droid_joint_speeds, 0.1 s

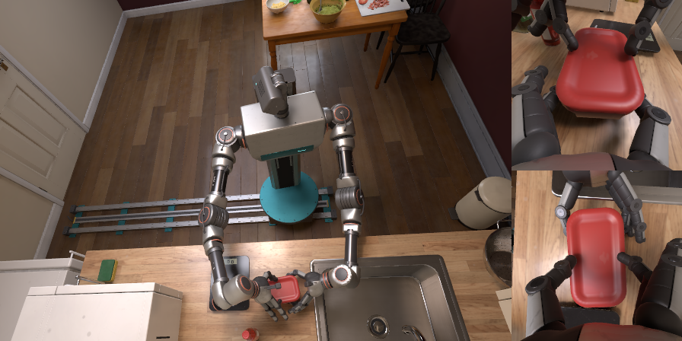R joints 82 21 -53 38 -94 98 -164, 730 -165 995, -1 49 -87, 100 2 0, 62, tips 0 -41 145, 23 100 131, 0 39 146, -23 98 133. L joints 68 -4 -38 26 -82 71 -173, 732 -116 945, 1 -91 -40, -100 -1 0, 72, tips 0 48 145, 23 -77 145, 0 -42 146, -23 -77 145. Torso joints 614. Base. Camera 888 -95 2205, -50 -5 -86, 15 98 -14

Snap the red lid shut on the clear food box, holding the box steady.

[0.01, -0.02, 0.00, -0.07, -0.01, -0.01, -0.04, 0.51, 0.000, 0.000, 0.000, 0.000, 0.000, 0.000, 0.000, 0.000, 0.000, 0.000, 0.000, 0.000, 0.03, -0.03, 0.01, -0.11, 0.01, 0.01, -0.06, 0.54, 0.000, 0.000, 0.000, 0.000, 0.000, 0.000, 0.000, 0.000, 0.000, 0.000, 0.000, 0.000, 0.002, 0.000, 0.000, 0.00]
